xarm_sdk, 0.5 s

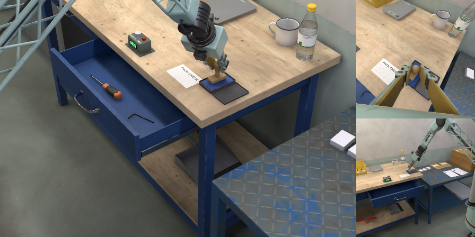R 1050 231 240, 49 27 -83, 49 -87 0, 29. Camera 18 -1066 1399, 42 63 -65, 83 -56 -1
arm.set_servo_cartesian([1050.1, 230.7, 239.8, 179.9, -34.0, 29.4])
arm.set_gripper_position(138)

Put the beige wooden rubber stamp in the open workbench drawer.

arm.set_servo_cartesian([1049.9, 230.9, 281.6, 179.9, -33.9, 29.5])
arm.set_gripper_position(91)
